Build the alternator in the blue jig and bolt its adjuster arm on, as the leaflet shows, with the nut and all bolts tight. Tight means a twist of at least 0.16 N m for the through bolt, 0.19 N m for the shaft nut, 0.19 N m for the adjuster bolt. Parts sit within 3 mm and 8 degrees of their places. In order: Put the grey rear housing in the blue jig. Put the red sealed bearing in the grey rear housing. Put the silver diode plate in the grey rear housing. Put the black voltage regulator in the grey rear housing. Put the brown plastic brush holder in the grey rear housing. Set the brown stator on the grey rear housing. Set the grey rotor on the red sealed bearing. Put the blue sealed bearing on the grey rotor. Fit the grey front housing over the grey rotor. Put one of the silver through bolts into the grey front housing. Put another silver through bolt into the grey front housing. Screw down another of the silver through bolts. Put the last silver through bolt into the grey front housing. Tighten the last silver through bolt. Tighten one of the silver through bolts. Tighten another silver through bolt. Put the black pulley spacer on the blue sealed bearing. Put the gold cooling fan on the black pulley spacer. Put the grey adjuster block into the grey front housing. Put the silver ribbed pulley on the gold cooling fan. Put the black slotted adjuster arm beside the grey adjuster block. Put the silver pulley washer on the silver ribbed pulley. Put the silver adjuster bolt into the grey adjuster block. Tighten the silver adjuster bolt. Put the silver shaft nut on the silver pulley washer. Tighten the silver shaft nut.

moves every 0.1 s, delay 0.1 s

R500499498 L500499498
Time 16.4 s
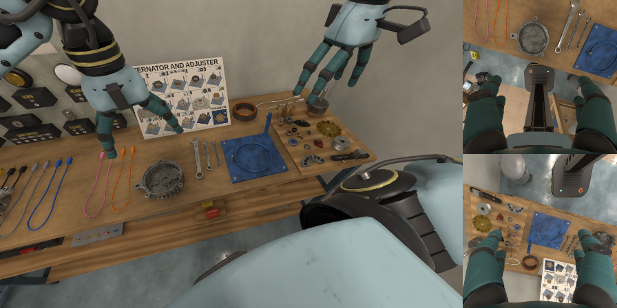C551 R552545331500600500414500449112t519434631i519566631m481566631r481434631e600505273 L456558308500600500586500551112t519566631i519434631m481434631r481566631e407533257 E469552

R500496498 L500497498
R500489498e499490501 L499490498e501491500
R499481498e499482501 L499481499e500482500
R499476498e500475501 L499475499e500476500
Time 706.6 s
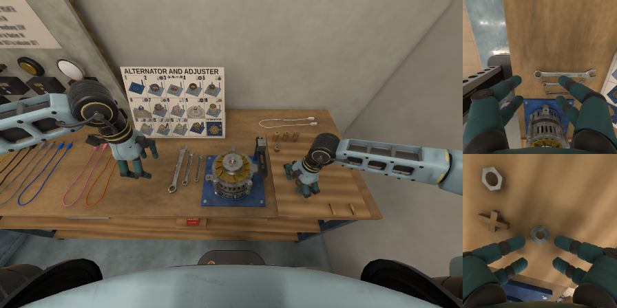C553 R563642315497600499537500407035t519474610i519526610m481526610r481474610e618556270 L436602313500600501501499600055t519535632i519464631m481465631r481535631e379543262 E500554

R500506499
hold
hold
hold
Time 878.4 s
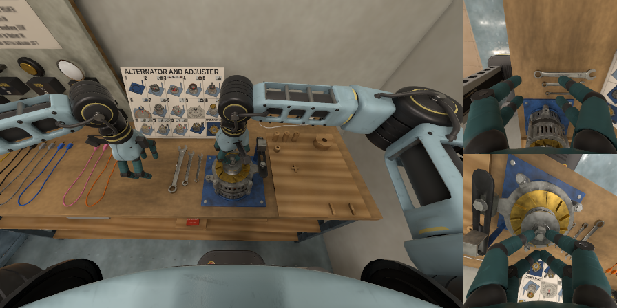C554 R501601322495599513406500465014t519486631i519516631m481505630r481495630e579548301 L437603313500600501501499600055t519535632i519464631m481465631r481535631e379542262 E500554

hold
hold
R500499499501500500500
hold
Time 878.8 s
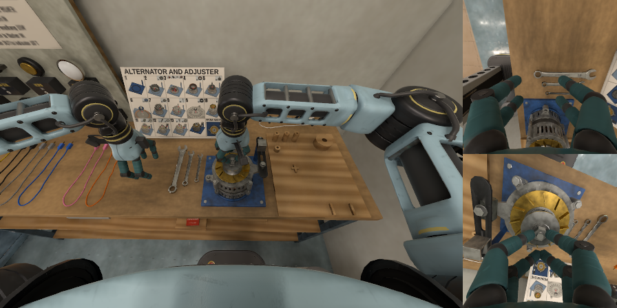C554 R501601322496599513404500471014t519486631i519516631m481505630r481495630e578548301 L437603313500600501501499600055t519535632i519464631m481465631r481535631e379542262 E500554

hold
Rt500510496i500483493m500485492r500515492
Rt500504499i500494498m500495498r500505498
Rt500499500i500501500m500501500r500499500
Rt500497500i500503500m500503500r500497500
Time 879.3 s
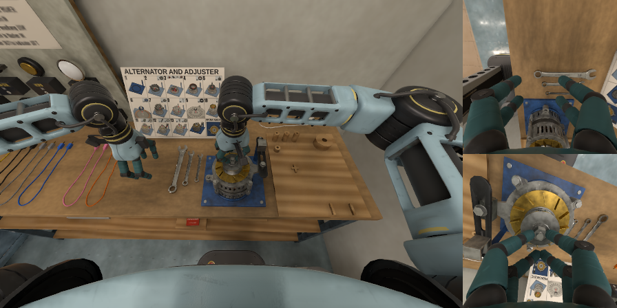C553 R501601322496599514404500471016t519484631i519516631m481506630r481494630e579548301 L437603313500600501501499600055t519535632i519464631m481465631r481535631e379542262 E500554

Rt500496500i500505500m500505500r500495500
Rt500493500i500508500m500512500r500487500
Rt500493499i500504500m500512500
Rt500497500i500501500r500490500
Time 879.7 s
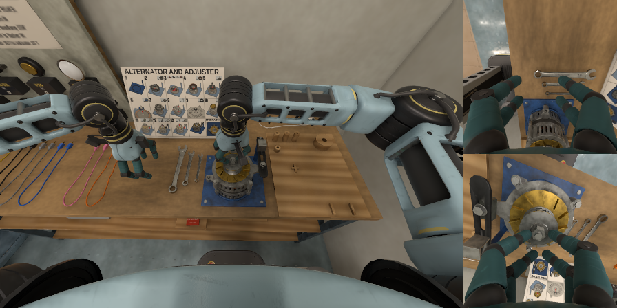C553 R501601322496599514404500470027t519479631i519522631m481513631r481487631e579548301 L437603313500600501501499600055t519535632i519464631m481465631r481535631e379542262 E500554

Rt500501500m500505500
hold
R501499499500499500500t500502500
R501499499500493500500
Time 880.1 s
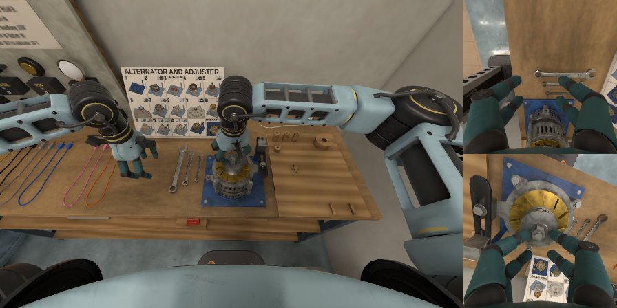C553 R501601322496599514404500470027t519478631i519522631m481520631r481480631e579548301 L437603313500600501501499600055t519535632i519464631m481465631r481535631e379542262 E500554

R499499498500484500500t500501500
R497499497500468500500
R495499495500453500500e503499499
R494499493500440500500
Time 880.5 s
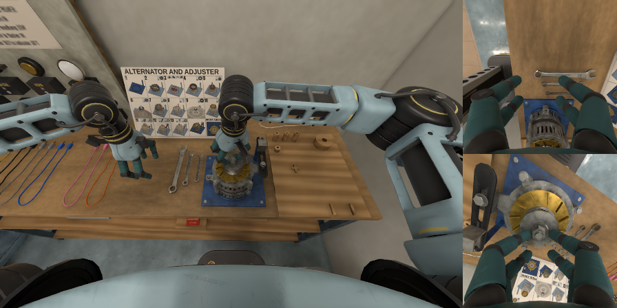C553 R500601322493599512414500450026t519479631i519521631m481520631r481479631e579549301 L437603313500600501501499600055t519535632i519464631m481465631r481535631e379542262 E500554

R494499491500432500500
R496500490500427500500
R498500489500426500500
R501500488500425500500
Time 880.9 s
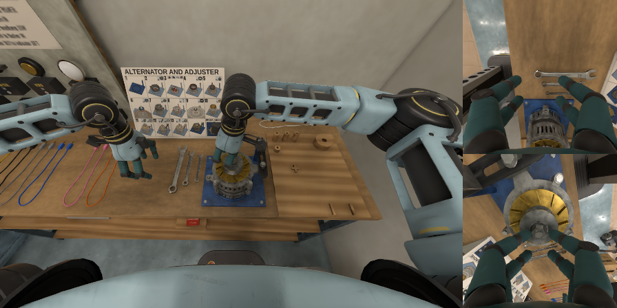C553 R498601319487599504473500404026t519479631i519521631m481520631r481479631e580549301 L437603313500600501501499600055t519535632i519464631m481465631r481535631e379542262 E500554

R503499488500425500500
R505499489500425500500
R506499490500425500500
R508500491500425500500
